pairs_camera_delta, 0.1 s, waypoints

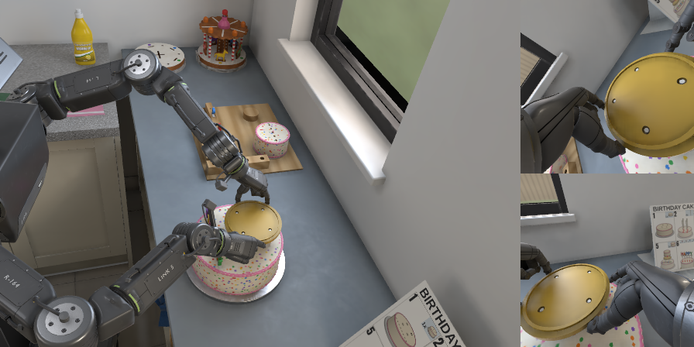R -33 166 1123, 6 11 99, 97 25 -9, 49, tips 11 -3 105, 11 82 105, 5 36 58, -8 34 51, -18 33 47. L -21 76 1224, -13 67 73, -99 -7 -11, 43, tips 11 -3 105, 12 -80 106, 6 -37 58, -8 -35 51, -18 -34 46. Base. Camera 1909, 12 -74 -67

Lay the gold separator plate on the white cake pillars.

R: position x=+0 y=+2 z=-1 rotation rx=-0.2 ry=+0.2 rz=-0.3 grip=+1 thumb thumb_x=+0 thumb_y=-1 thumb_z=+0 index index_x=+0 index_y=+1 index_z=+0 middle middle_x=+0 middle_y=+0 middle_z=+1 ring ring_x=+0 ring_y=+0 ring_z=+0 little little_x=+0 little_y=+0 little_z=+0 | L: position x=+0 y=-1 z=+2 rotation rx=-0.2 ry=+0.6 rz=+0.6 grip=+11 thumb thumb_x=+1 thumb_y=+11 thumb_z=-1 index index_x=+0 index_y=-7 index_z=-2 middle middle_x=+0 middle_y=+0 middle_z=+4 ring ring_x=+0 ring_y=+0 ring_z=+3 little little_x=+1 little_y=+1 little_z=+2 | base forward=+0 left=-1 turn_left=+0.0
